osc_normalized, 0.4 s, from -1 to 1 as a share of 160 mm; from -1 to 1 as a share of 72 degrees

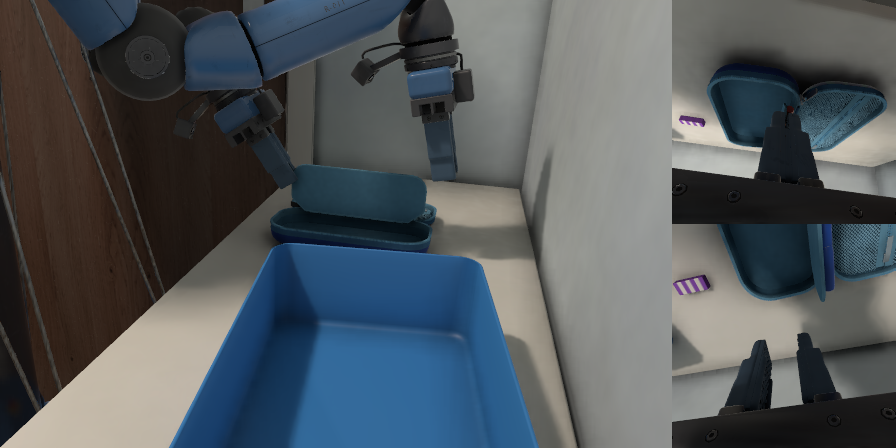R 582 -29 123, 22 -7 -97, 16 99 -3, 27. L 370 40 76, 57 -6 -82, 13 99 1, 1. Base. Camera 506 -757 317, -7 93 -36, 99 9 4

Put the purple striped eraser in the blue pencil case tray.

[-0.284, -0.464, -0.199, 0.017, -0.044, 0.026, -0.40, 0.000, 0.000, 0.000, 0.000, 0.000, 0.000, 0.99, 0.000, 0.000, 0.000]
